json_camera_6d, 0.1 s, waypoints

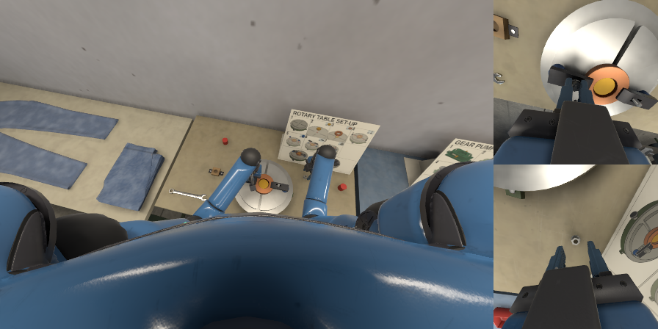R 336 50 898, 0 43 90, -21 -88 42, 45. L 17 68 815, 1 42 91, 100 8 -4, 16. Base. Camera 890, 0 -42 -91
{"right": {"position": [0.336, 0.050, 0.898], "rotation": [-0.979, 0.187, -0.086, -0.205, -0.883, 0.422], "gripper": 0.045}, "left": {"position": [0.017, 0.068, 0.815], "rotation": [0.091, -0.904, 0.417, 0.996, 0.079, -0.044], "gripper": 0.016}, "base": [0.000, 0.000, 0.000]}

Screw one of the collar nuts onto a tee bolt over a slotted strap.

{"right": {"position": [0.336, 0.050, 0.898], "rotation": [-0.980, 0.178, -0.083, -0.197, -0.888, 0.416], "gripper": 0.045}, "left": {"position": [0.016, 0.069, 0.817], "rotation": [0.517, -0.777, 0.360, 0.856, 0.467, -0.221], "gripper": 0.000}, "base": [0.000, 0.000, 0.001]}
